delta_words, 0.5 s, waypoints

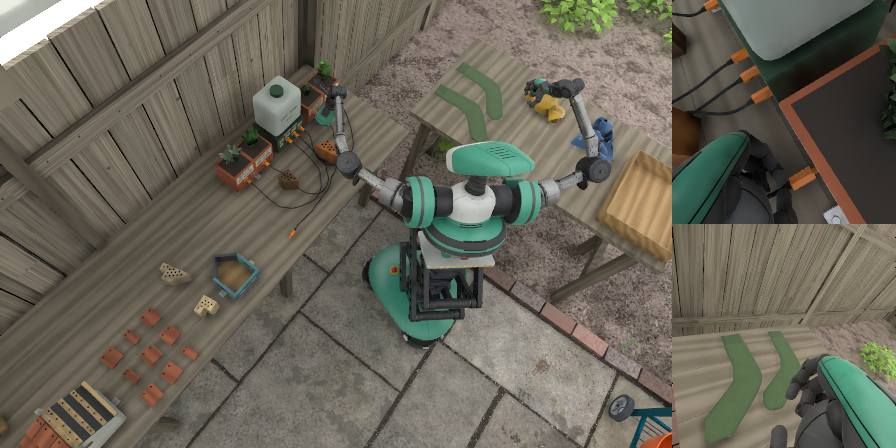R 893 1368 1225, -23 97 -1, -7 0 100, 17, tips 17 24 106, 17 70 108, 6 43 75, -10 40 66, -22 39 59. L 71 1650 1301, 11 87 48, 58 -45 68, 0, tips 17 -37 106, 19 -53 107, 7 -44 66, -9 -40 59, -21 -40 53. Base. Camera 1678, 7 91 42, 100 -8 0

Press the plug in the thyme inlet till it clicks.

R right 0 open 1t500500500i501501500m500500500r500500499l500500500 L left 15 up 4 away 12 cw 1 open 1t502487493i503513492m500499497r500499498l500499498 B501500500
